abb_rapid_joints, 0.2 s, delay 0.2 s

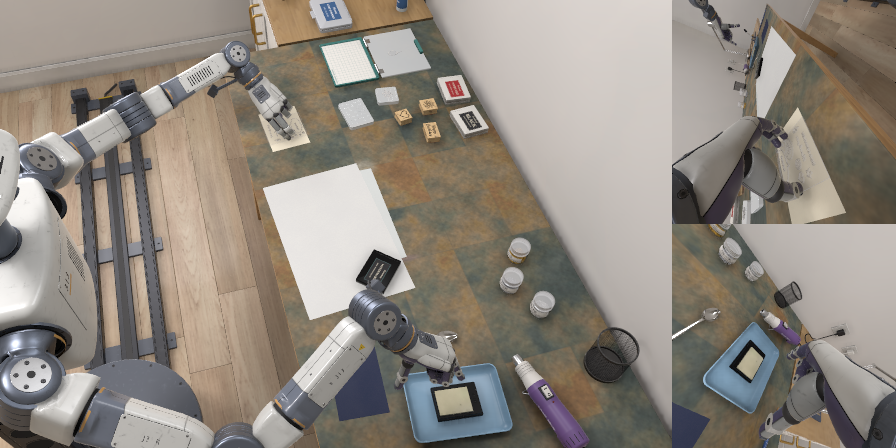R joints 68 29 -49 72 25 -88 25, 724 -302 147, -4 -34 -94, 99 -12 0, 72, tips 15 -13 123, 15 106 124, 6 43 74, -10 40 66, -21 39 60. L joints 47 50 -17 40 93 -81 -122, 620 544 18, 49 3 -87, -15 99 -5, 66, tips 15 -7 125, 24 -92 126, 6 -85 125, -10 -42 56, -22 -42 51. Torso joints 590. Base. Camera 433 -726 1321, 15 57 -81, 97 -26 -1
T_ROB_R: MoveAbsJ [67.6,29.3,-49.4,72.4,25.2,-88.0,25.3], vmax, fine, tool0;
T_ROB_R: g_MoveTo 72.3;
T_ROB_R: Set_thumb [15.0,-12.6,122.9];
T_ROB_R: Set_index [15.5,106.2,123.5];
T_ROB_R: Set_middle [6.0,43.3,74.4];
T_ROB_R: Set_ring [-10.1,40.1,66.1];
T_ROB_R: Set_little [-21.5,38.7,59.7];
T_ROB_L: MoveAbsJ [46.9,50.0,-17.2,39.7,93.2,-81.2,-121.8], vmax, fine, tool0;
T_ROB_L: g_MoveTo 66.1;
T_ROB_L: Set_thumb [14.9,-7.1,124.9];
T_ROB_L: Set_index [24.5,-91.6,125.7];
T_ROB_L: Set_middle [6.0,-84.9,125.2];
T_ROB_L: Set_ring [-10.1,-42.2,56.2];
T_ROB_L: Set_little [-21.7,-41.9,51.2];
Set_torso [589.9];
Set_base [0.0,0.0,0.0];

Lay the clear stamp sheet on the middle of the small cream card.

T_ROB_R: g_MoveTo 72.2;
T_ROB_R: Set_thumb [15.1,-13.2,122.9];
T_ROB_R: Set_index [15.5,106.6,123.8];
T_ROB_R: Set_middle [6.0,43.3,74.1];
T_ROB_R: Set_little [-21.0,39.2,59.3];
T_ROB_L: MoveAbsJ [46.9,50.0,-17.2,39.6,93.2,-81.2,-121.9], vmax, fine, tool0;
T_ROB_L: g_MoveTo 70.6;
T_ROB_L: Set_thumb [14.9,-3.1,124.9];
T_ROB_L: Set_index [23.4,-92.6,125.6];
T_ROB_L: Set_middle [6.0,-91.9,125.2];
T_ROB_L: Set_ring [-10.0,-41.3,59.2];
T_ROB_L: Set_little [-20.7,-39.9,56.2];
Set_base [0.0,0.2,0.0];
